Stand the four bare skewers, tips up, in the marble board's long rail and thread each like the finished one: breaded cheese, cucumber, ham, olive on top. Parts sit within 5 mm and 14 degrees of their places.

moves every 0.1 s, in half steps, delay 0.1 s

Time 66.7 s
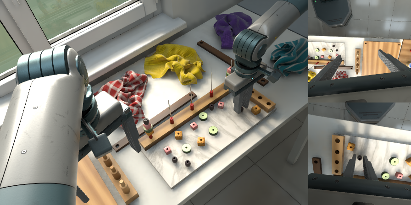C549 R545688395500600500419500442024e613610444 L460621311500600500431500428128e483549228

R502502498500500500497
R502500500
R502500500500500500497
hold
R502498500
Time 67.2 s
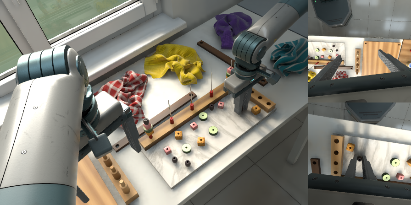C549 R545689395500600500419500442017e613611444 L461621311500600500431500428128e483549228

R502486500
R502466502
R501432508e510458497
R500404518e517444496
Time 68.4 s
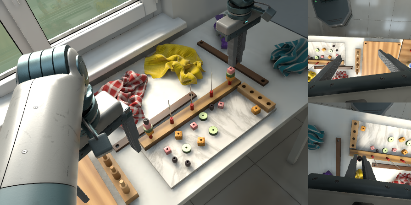C549 R541652417500600499419500442017e621593443 L461621311500600500431500428128e483549228

R496472530
hold
hold
R502498500
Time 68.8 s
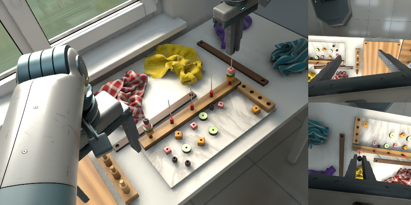C549 R540647423500600500419500442017e622591443 L461621311500600500431500428128e483549228

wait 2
R502512500
R502524500
R502536500
R502540500
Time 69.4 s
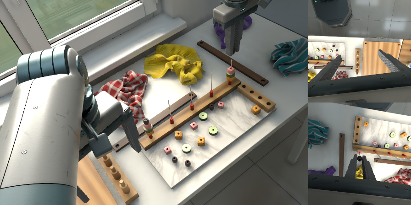C549 R540650423500600500419500442017e622593443 L461621311500600500431500428128e483549228

R502544498
R502546498
R502552498
R502552498e499524506
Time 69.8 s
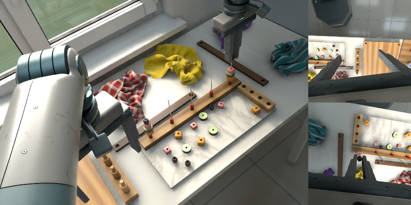C549 R540656423500600500419500442017e622596444 L461621311500600500431500428128e483549228

R502544500
R502530500
R502516498
R502508498500500500515
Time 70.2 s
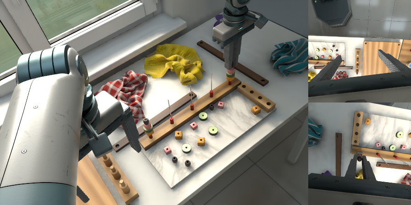C549 R540664423500600500419500442017e622599445 L461621311500600500431500428128e483549228

hold
hold
hold
hold
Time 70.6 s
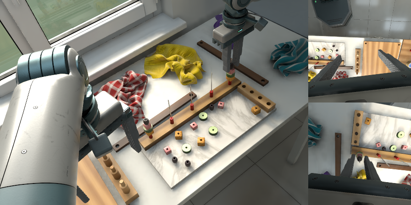C549 R540665423500600500419500442032e622600445 L461621311500600500431500428128e483549228

hold
R510494489
R517490478500498502500
R525488467500490502500
R527492461500478500500
R528500459500466500500
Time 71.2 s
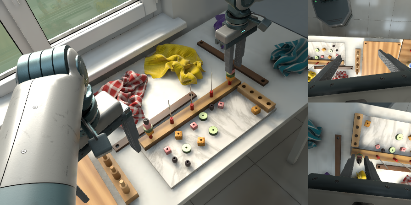C549 R542664420500600500420500440032e623599445 L460621311500600500431500428128e483549228

R525508463500458500500
R523516465500454500500
R521520466500452500500e502512502
R519520466500452500500e500510502
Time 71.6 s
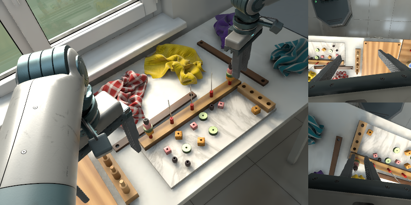C549 R546665414500600500435500424032e625601446 L461621311500600500431500428128e483549228

R518520468500452500500e500512502
R518520468498452500500e498514502
R518522468498452500500
R518522468500452500500
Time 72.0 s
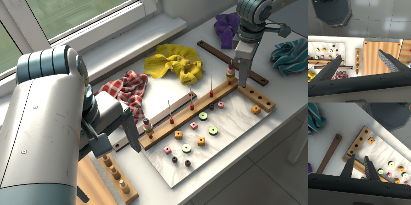C549 R549669409500600500458500409032e625602446 L461621311500600500431500428128e483549228

R518522468500452500500
R518522468500452500500
R518520468500452500500
R518522468500452500500
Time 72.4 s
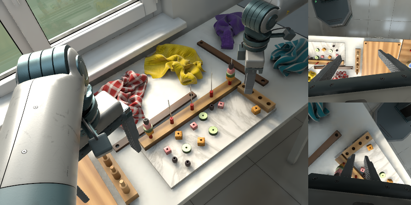C549 R551673404500600500485500401032e625605446 L461621311500600500431500428128e483549228

R518522468500452500500
R516522468500452500500e492514501
R516522468500452500500e492512501
R518522470498454500500e492512499
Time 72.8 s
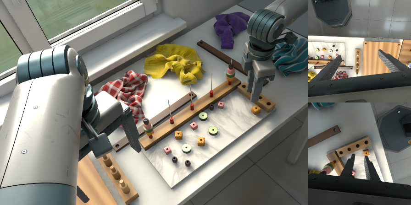C549 R554677398500600500516500401032e624608447 L461621311500600500431500428128e483549228

R518520472498458500500
R513516480500468500500
R510510485500476500500
hold
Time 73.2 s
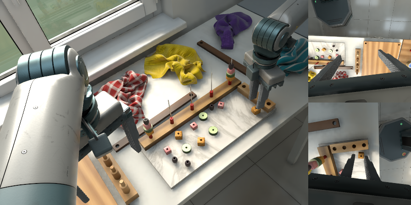C549 R557680394500600500537500407032e623610447 L461621311500600500431500428128e483549228

R505502495
hold
hold
hold
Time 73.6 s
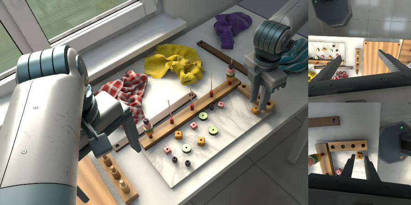C549 R557681393500600500542500409032e623610447 L461621311500600500431500428128e483549228

R502512498
R502526498
R502538498
R502540500500500500497
R502532500
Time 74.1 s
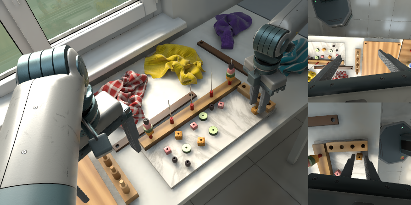C549 R557685393500600499542499409032e622613447 L461621311500600500431500428128e483549228

R502520500
R502508500502500502497
hold
R502500498
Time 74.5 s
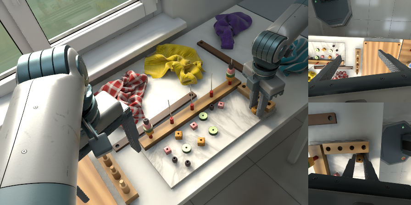C549 R557689393500600500542499409026e622616447 L460621311500600500431500428128e483549228

R500500498500500500497
hold
R502500500500500500497
R502498500
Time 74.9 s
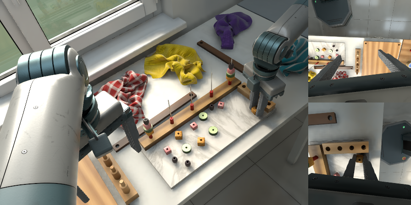C549 R557689393500600500542500409023e622616447 L461621311500600500431500428128e483549228

R502496500
R502484500
R500470500
R498452502500508500500
R492440503500520500500e497458496
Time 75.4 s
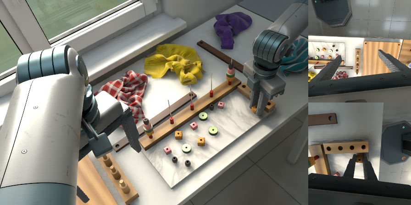C549 R557688393500600500542500409023e622615447 L461621311500600500431500428128e483549228

R483436508500532500500
R472440512500540500500
R465446518500546500500
R461450521500548500500
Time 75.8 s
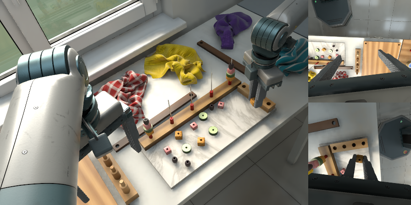C549 R554678394500600500528500404023e622608446 L461621311500600500431500428128e483549228

R459452521500548500500
R459454521500548500500
R457456522500548500500
R457456522500550500500e475470489
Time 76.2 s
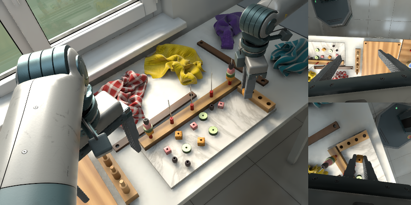C549 R547670398500600500500500400023e618603445 L460621311500600500431500428128e483549228

R457456522500550500500e474466486
R457456522500548500500
R457456522502548502500
R454458524502548502500
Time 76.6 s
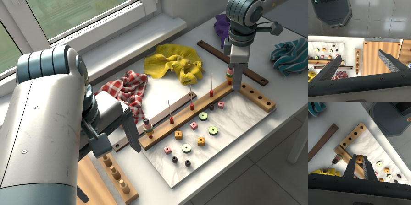C549 R540663401500600499472500404023e614598443 L460621311500600500431500428128e483549228

R454458524502548502500
R454458524500548500500
R456458524500548500500
R457460522500548500500
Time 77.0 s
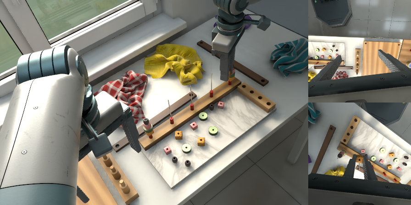C549 R531655406500600500444500417023e608593440 L460621311500600500431500428128e483549228

R457462522502546502500
R461464521502542502500
R470472516502534502500
R478478511500524500500
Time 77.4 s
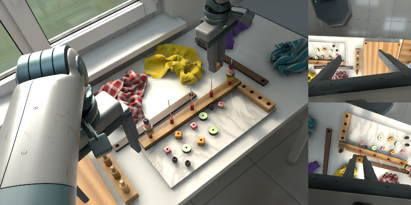C549 R524649410500600500424500435023e604589437 L460621311500600500431500428128e483549228

R489488507500514500500
hold
hold
hold
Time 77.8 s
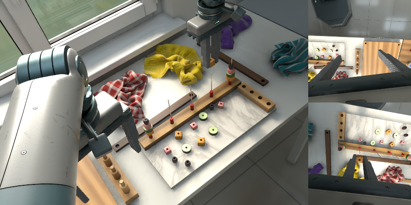C549 R521647411500600500419500442023e602589436 L460621311500600500431500428128e483549228

R505510495e500500500
R507522491
R509532491
R507540495
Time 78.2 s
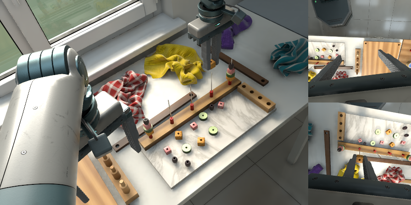C549 R522649410500600500419500441023e603588436 L460621310500600500431500428128e483549228

R504548499
R502558498
R504574499
R504588501
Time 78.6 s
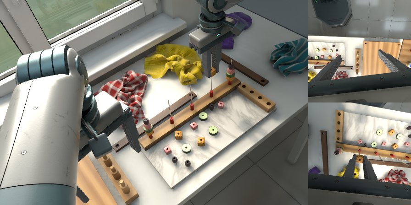C549 R522658410500600500419500441023e603592437 L460621311500600500431500428128e483549228

R504592501
R502584500e493544507
R502564498
R502544498
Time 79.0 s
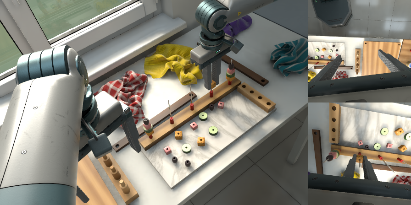C549 R522673410500600500419500441023e602601439 L460621311500600500431500428128e483549228

R502524498
R502510500500500500516
hold
hold
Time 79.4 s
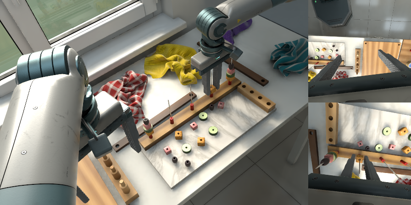C549 R522677410500600500419500441039e602603440 L460621311500600500431500428128e483549228

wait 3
R507494491
R515490480
R529482462
R538476441
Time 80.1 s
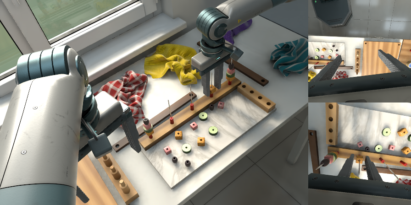C549 R523677409500600500419500441039e602603440 L460621311500600500431500428128e483549228

R539476416
R530484399
R507502390e447488475
R482518391e426498466
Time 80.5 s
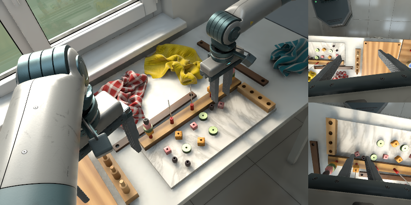C549 R528674397500600500419500441039e602600439 L461621311500600500431500428128e483549228

R464532404e416508461
R456536422
R461532444
R471522464
